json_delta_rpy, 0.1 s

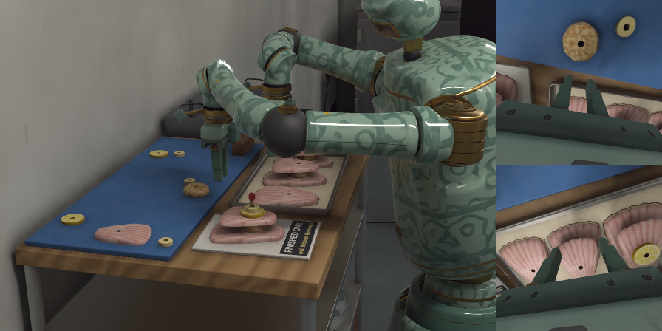R 429 -149 79, 2 -1 -100, -33 -94 0, 63. L 563 -20 63, -1 0 -100, -32 -95 0, 24. Base. Camera 572 1511 601, -4 -95 -32, -100 5 -1

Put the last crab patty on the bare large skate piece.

{"right": {"grip": 0.55}, "left": {"grip": 0.19}}
